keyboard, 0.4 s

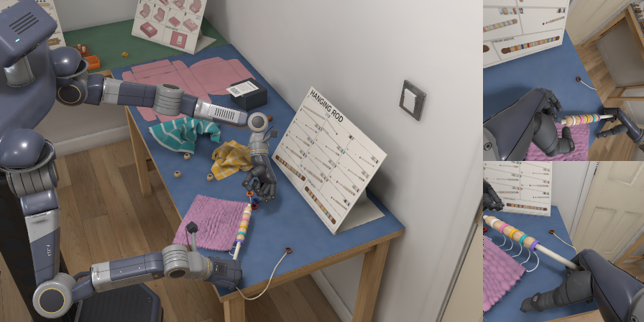R -57 1173 931, 9 90 43, 100 -6 -7, 36, tips 60 -13 115, 21 42 62, 5 33 87, -10 37 59, -15 24 69. L 12 1079 1152, -52 36 -78, -72 -68 16, 20, tips 17 -23 107, 17 -72 108, 6 -44 75, -10 -41 66, -21 -39 60. Base. Camera 1953, -1 63 78, 100 2 0

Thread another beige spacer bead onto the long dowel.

R> x1 L> d1 f12 w10 i7 e8 l12
